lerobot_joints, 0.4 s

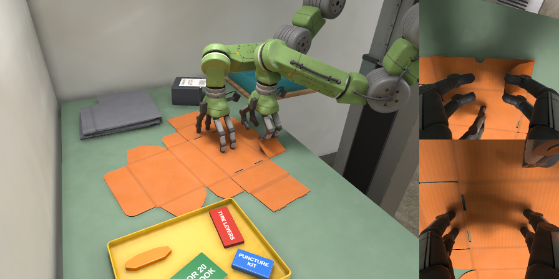R joints -17 10 28 58 141 117 52, 529 -63 16, 1 0 -100, -27 96 0, 122, tips 18 -68 147, 18 69 147, -18 69 147, -18 -68 147. L joints -31 6 0 104 133 135 88, 402 -10 37, 3 -8 -100, -27 96 -9, 46, tips 18 31 131, 18 -31 131, -18 -31 131, -18 31 130. Torso joints 764. Base. Camera 806 719 540, -26 -80 -54, -95 32 0
{"right_j1.pos": -16.7, "right_j2.pos": 9.8, "right_j3.pos": 28.1, "right_j4.pos": 57.6, "right_j5.pos": 140.8, "right_j6.pos": 116.7, "right_j7.pos": 52.2, "right_grip.pos": 96, "right_thumb_x.pos": 18.4, "right_thumb_y.pos": -68.3, "right_thumb_z.pos": 146.8, "right_index_x.pos": 18.4, "right_index_y.pos": 69.4, "right_index_z.pos": 146.8, "right_middle_x.pos": -18.4, "right_middle_y.pos": 68.6, "right_middle_z.pos": 146.5, "right_ring_x.pos": -18.4, "right_ring_y.pos": -68.1, "right_ring_z.pos": 147.2, "left_j1.pos": -30.6, "left_j2.pos": 5.5, "left_j3.pos": 0.0, "left_j4.pos": 104.3, "left_j5.pos": 133.4, "left_j6.pos": 134.6, "left_j7.pos": 87.6, "left_grip.pos": 36, "left_thumb_x.pos": 18.5, "left_thumb_y.pos": 31.2, "left_thumb_z.pos": 131.0, "left_index_x.pos": 18.4, "left_index_y.pos": -30.7, "left_index_z.pos": 130.6, "left_middle_x.pos": -18.4, "left_middle_y.pos": -30.6, "left_middle_z.pos": 130.6, "left_ring_x.pos": -18.4, "left_ring_y.pos": 31.2, "left_ring_z.pos": 130.5, "t1.pos": 763.6, "forward.pos": 0.0, "left.pos": 0.0, "turn_left.pos": 0.0}

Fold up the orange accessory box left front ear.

{"right_j1.pos": -16.8, "right_j2.pos": 10.0, "right_j3.pos": 26.7, "right_j4.pos": 57.1, "right_j5.pos": 141.7, "right_j6.pos": 114.9, "right_j7.pos": 53.6, "right_grip.pos": 85, "right_thumb_x.pos": 18.5, "right_thumb_y.pos": -65.1, "right_thumb_z.pos": 148.2, "right_index_x.pos": 18.4, "right_index_y.pos": 67.5, "right_index_z.pos": 146.7, "right_middle_x.pos": -18.4, "right_middle_y.pos": 67.8, "right_middle_z.pos": 146.8, "right_ring_x.pos": -18.4, "right_ring_y.pos": -68.0, "right_ring_z.pos": 146.1, "left_j1.pos": -26.6, "left_j2.pos": -0.5, "left_j3.pos": 9.7, "left_j4.pos": 108.9, "left_j5.pos": 114.8, "left_j6.pos": 157.1, "left_j7.pos": 65.9, "left_grip.pos": 18, "left_thumb_x.pos": 18.5, "left_thumb_y.pos": 19.0, "left_thumb_z.pos": 130.4, "left_index_x.pos": 18.4, "left_index_y.pos": -17.5, "left_index_z.pos": 130.6, "left_middle_x.pos": -18.4, "left_middle_y.pos": -17.5, "left_middle_z.pos": 130.6, "left_ring_x.pos": -18.4, "left_ring_y.pos": 18.0, "left_ring_z.pos": 130.4, "t1.pos": 762.7, "forward.pos": 0.0, "left.pos": 0.0, "turn_left.pos": 0.0}
